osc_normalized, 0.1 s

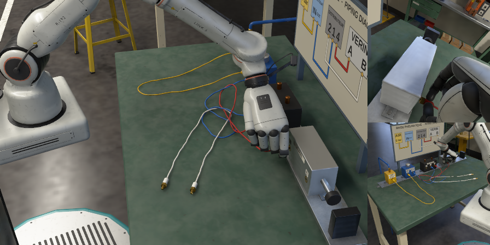R 628 -436 892, 17 -6 -98, -35 -94 0, 0, tips 24 53 154, 26 79 157, 9 64 89, -14 61 79, -31 59 72. Base. Camera -41 -1322 1778, 32 75 -58, 91 -42 -4

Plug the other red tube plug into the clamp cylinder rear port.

[0.000, 0.000, 0.000, 0.000, 0.000, 0.000, 1.00, 0.000, 0.000, 0.000, 0.000, 0.000, 0.000, 0.000, 0.000, 0.000, 0.000, 0.000, 0.000, 0.000, 0.000, 0.000, 0.000, 0.000, 0.000]
